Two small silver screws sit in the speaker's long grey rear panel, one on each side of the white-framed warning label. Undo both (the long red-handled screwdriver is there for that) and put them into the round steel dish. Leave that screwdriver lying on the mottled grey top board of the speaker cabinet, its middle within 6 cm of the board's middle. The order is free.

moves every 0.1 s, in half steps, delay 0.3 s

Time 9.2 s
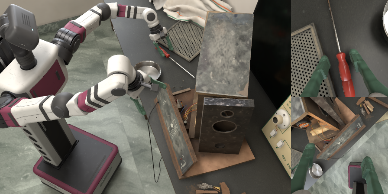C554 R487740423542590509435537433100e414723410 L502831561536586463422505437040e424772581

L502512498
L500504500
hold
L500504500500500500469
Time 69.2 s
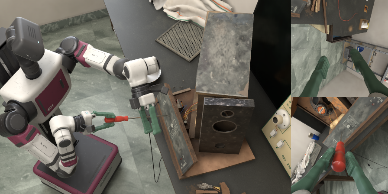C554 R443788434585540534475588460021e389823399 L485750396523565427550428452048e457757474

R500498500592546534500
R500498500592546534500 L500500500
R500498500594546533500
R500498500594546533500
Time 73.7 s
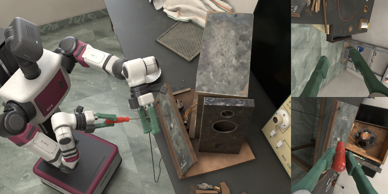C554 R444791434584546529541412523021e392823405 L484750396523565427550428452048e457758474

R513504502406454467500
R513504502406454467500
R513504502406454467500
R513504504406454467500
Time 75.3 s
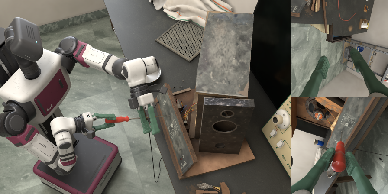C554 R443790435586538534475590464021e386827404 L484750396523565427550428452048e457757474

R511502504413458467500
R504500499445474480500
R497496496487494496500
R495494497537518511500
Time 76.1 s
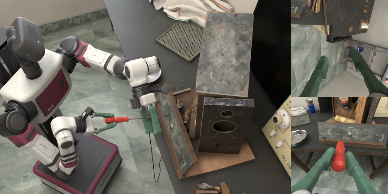C554 R443790434584541536522534409021e388824398 L486750396523565427550428452048e457757475

R500496500594546533500
R498496500593546531500
R498498500591546532500
R500498500594544533500 L500500502
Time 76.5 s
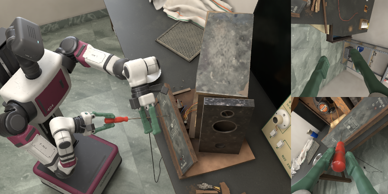C554 R443789434586539534481585452021e387825400 L485750396523565427550428452048e456757474

R500496500594544533500
R500498500592546534500
R500498500591546532500
R498498500593546531500
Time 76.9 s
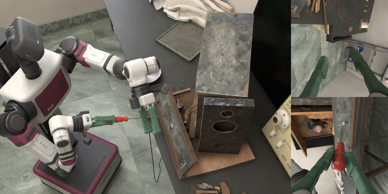C554 R443789434588538530454584529021e387825402 L485750396523565427550428452048e457757474

R498498500594546533500
R500498500594544533500
R500498500594544533500
R498498500592546534500
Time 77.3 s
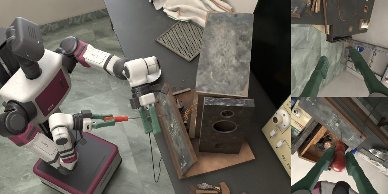C554 R443788434588539527460529587021e390824404 L485750396523565427550428452048e457757474

R498498500592546534500
R498498500593546531500
R498498500593546531500
R498498500594546533500
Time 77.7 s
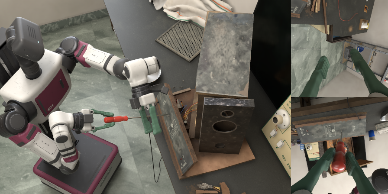C554 R443788434586543526495456589021e393822403 L485750396523565427550428452048e457757474

R500498500592546534500
R500498502592544534500
R500498502594544533500
R498498500594546533500
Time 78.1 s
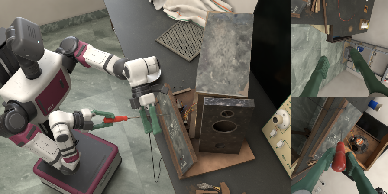C554 R442788434584546528536413534021e394820400 L485750396523565427550428452048e457758475

R498500500594546533500
R500500502591546532500
R500500502583540529500
R500500502550524517500
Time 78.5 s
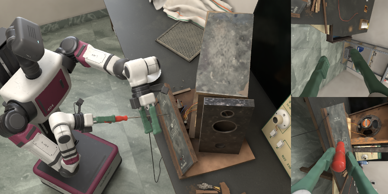C554 R442788434583546532556429457021e393819398 L485750396523565427550428452048e457757475

R500500500517508505500
hold
R500498500500500500500
hold
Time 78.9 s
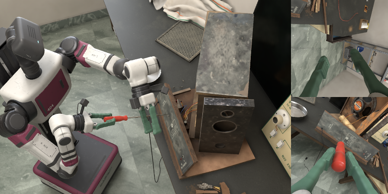C554 R443788434583544534547478415021e391820397 L485750396523565427550428452048e457757474

R498500500
R498506500
R498512498
R500512500
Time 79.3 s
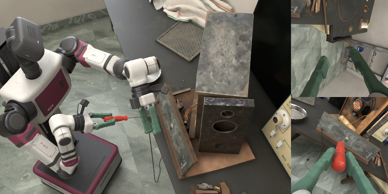C554 R443788434583544535547479414021e391820397 L485750396523565427550428452048e457757474

R502510502
R505506503
R507506503
R509506504
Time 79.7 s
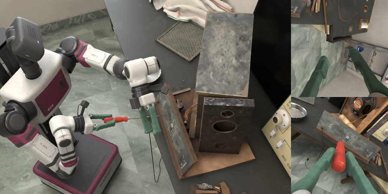C554 R442790434583544535547479414021e389823398 L485750396523565427550428452048e457757474

R511506504
hold
hold
R513504504
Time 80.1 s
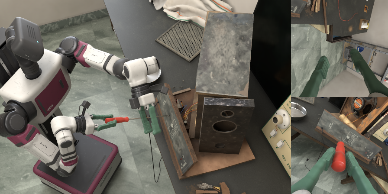C554 R443791435583543534547479414021e389824402 L485750396523565427550428452048e457757474

L507502503
R513504504494496499500
R513504504461480487500
R513506504426464475500
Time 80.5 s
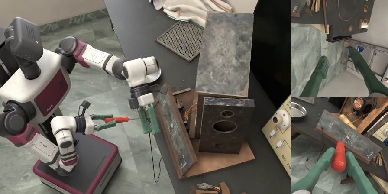C554 R443791435583543534546479414021e388825402 L484750395523565427550428452048e457758474

R513504504409456468500
R515504503406454467500
R514504501406454467500
R514504501406454467500 L506504501
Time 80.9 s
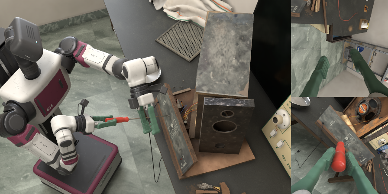C554 R443791435583545533554451431021e390824403 L484750396523565427550428452048e457758474

R514504501406456467500
R514504501406456467500
R514504501406454467500
R514504501406454467500
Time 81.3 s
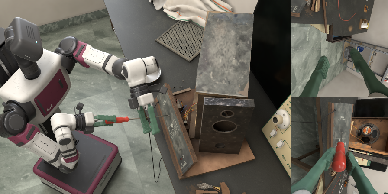C554 R443791435584546530548412502021e391824405 L484750396523565427550428452048e457758474

R515504503406454467500
R515504503406454467500
R515504503406454467500
R515504503406454467500
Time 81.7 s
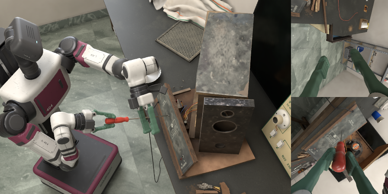C554 R443791434586544526513432572021e391825408 L484750395523565427550428452048e457758474

R515504503406452467500
R514504501406452467500
R514504501406454467500
R513504504406454467500
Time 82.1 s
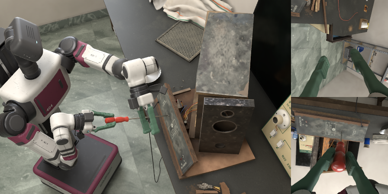C554 R443791435588540526473497596021e388827410 L484750395523565427550428452048e457758474

R513504504406456467500
R513504504406456467500
R514504501404454467500
R514504501404454467500
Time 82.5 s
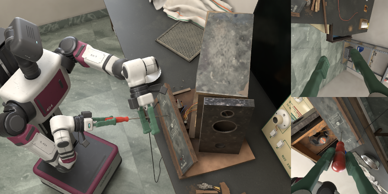C554 R443790434588537530452566558021e386828407 L484750395523565427550428452048e457758474

R514504501406456467500
R515504503406456467500
R515504503406456467500
R514504501406456467500
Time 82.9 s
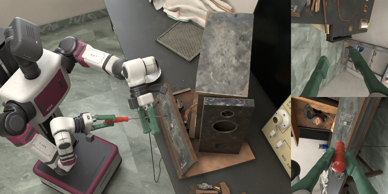C554 R443790435586538534466593483021e386827404 L484750395523565427550428452048e457758474

R514504501406454465500
R513504502413458467500
R506500501445474480500
R500496498487494494500
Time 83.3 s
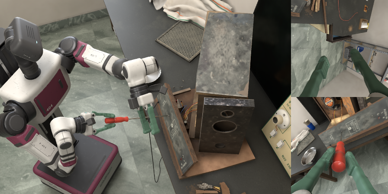C554 R443790435584540535505560420021e387825401 L484750396523565427550428452048e457758474

R498496498535518512500
R496496499574538527500
R496496499589546532500
R498498498591546532500
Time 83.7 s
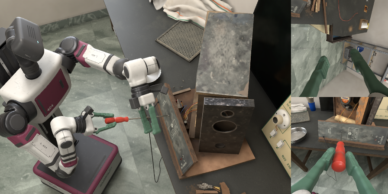C554 R443790434583542535528522407021e388823399 L485750396523565427550428452048e457758475

R500500498593546531500
R500500500594544533500
R500498500592544534500
R500498500592546534500
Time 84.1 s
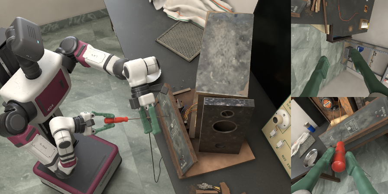C554 R443790434585540534490576436021e387825399 L485750396523565427550428452048e457757474

R500500500592546534500
R500500500594544533500
R500500500594546533500
R500500500592546534500
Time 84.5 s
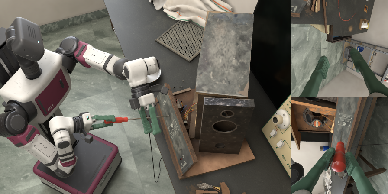C554 R443789434587538531457590509021e387826401 L485750396523565427550428452048e457757474

R498498500591546532500
R498498500593546531500
R500498500594546533500
R500498500592544534500
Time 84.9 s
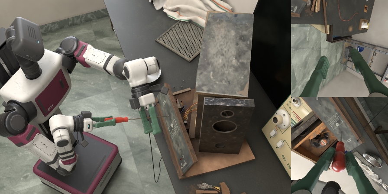C554 R443790434587540529454545577021e388825403 L485750396523565427550428452048e457758474

R500498500592546534500
R498498500594546533500
R498496502594546533500
R498496502592546534500
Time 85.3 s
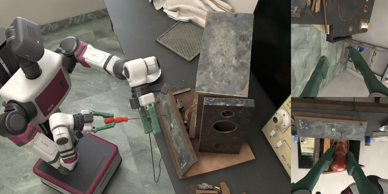C554 R443789434586542527484472595021e390824403 L485750396523565427550428452048e457758474

R498496500592546534500
R498496500594546533500
R500496500594546533500
R500496502594546533500
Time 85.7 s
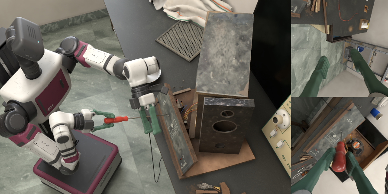C554 R443789434585545528527418551021e393821402 L485750396523565427550428452048e457758474

R498496502592546534500
R498496502591544532500
R498496500593544531500
R500500500585542531500
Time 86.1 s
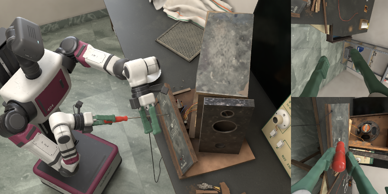C554 R443788434583546531554420474021e393819399 L485750396523565427550428452048e457758474

R502502502550524519500
R500500502515508505500
hold
hold
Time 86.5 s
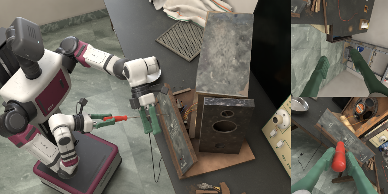C554 R442788434583544534549472417021e392820397 L485750396523565427550428452048e457758474

R500504500
R498510500
R500510500
R502508502
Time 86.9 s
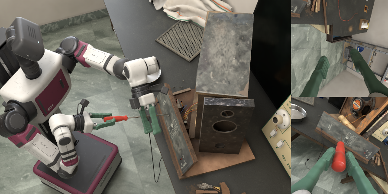C554 R442788434583544534546479414021e391820397 L485750396523565427550428452048e457758474

R505508503
R507506505
R511506504
R517508505
